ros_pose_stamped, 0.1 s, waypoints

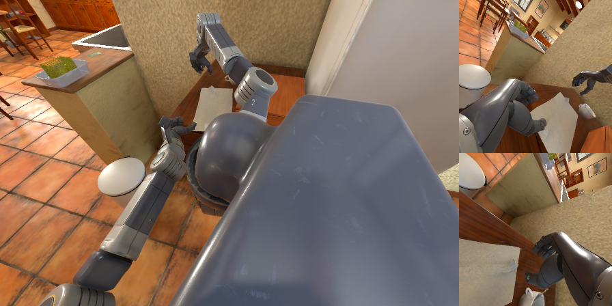R 372 -817 112, -19 -38 -90, 95 -29 -8, 44, tips 15 18 124, 21 77 125, 4 77 125, -13 77 122, -27 79 109. L 331 -504 67, -23 -94 -26, -97 21 10, 44, tips 15 -17 124, 21 -77 125, 4 -76 125, -12 -77 121, -27 -79 109. Camera 53 -79 472, 17 -62 -76, -96 -27 0
right_pose: {position: {x: 0.3723, y: -0.8171, z: 0.1120}, orientation: {x: 0.777, y: 0.590, z: -0.198, w: 0.097}}
right_gripper: {position: 0.0442}
right_thumb: {thumb_x: 0.0152, thumb_y: 0.0175, thumb_z: 0.1243}
right_index: {index_x: 0.0210, index_y: 0.0768, index_z: 0.1249}
right_middle: {middle_x: 0.0038, middle_y: 0.0766, middle_z: 0.1249}
right_ring: {ring_x: -0.0127, ring_y: 0.0769, ring_z: 0.1218}
right_little: {little_x: -0.0273, little_y: 0.0788, little_z: 0.1088}
left_pose: {position: {x: 0.3315, y: -0.5037, z: 0.0672}, orientation: {x: 0.522, y: -0.599, z: 0.350, w: 0.496}}
left_gripper: {position: 0.0442}
left_thumb: {thumb_x: 0.0152, thumb_y: -0.0173, thumb_z: 0.1243}
left_index: {index_x: 0.0213, index_y: -0.0767, index_z: 0.1251}
left_middle: {middle_x: 0.0040, middle_y: -0.0763, middle_z: 0.1253}
left_ring: {ring_x: -0.0123, ring_y: -0.0771, ring_z: 0.1213}
left_little: {little_x: -0.0271, little_y: -0.0790, little_z: 0.1092}

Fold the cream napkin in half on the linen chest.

right_pose: {position: {x: 0.3728, y: -0.8137, z: 0.1165}, orientation: {x: 0.782, y: 0.586, z: -0.191, w: 0.096}}
right_thumb: {thumb_x: 0.0152, thumb_y: 0.0170, thumb_z: 0.1243}
right_index: {index_x: 0.0209, index_y: 0.0773, index_z: 0.1249}
right_middle: {middle_x: 0.0038, middle_y: 0.0767, middle_z: 0.1249}
right_ring: {ring_x: -0.0128, ring_y: 0.0769, ring_z: 0.1220}
right_little: {little_x: -0.0272, little_y: 0.0789, little_z: 0.1087}
left_pose: {position: {x: 0.3355, y: -0.4975, z: 0.0753}, orientation: {x: 0.506, y: -0.631, z: 0.367, w: 0.459}}
left_gripper: {position: 0.0441}
left_thumb: {thumb_x: 0.0151, thumb_y: -0.0168, thumb_z: 0.1245}
left_index: {index_x: 0.0213, index_y: -0.0768, index_z: 0.1250}
left_middle: {middle_x: 0.0040, middle_y: -0.0773, middle_z: 0.1258}
left_ring: {ring_x: -0.0123, ring_y: -0.0772, ring_z: 0.1213}
left_little: {little_x: -0.0270, little_y: -0.0791, little_z: 0.1092}
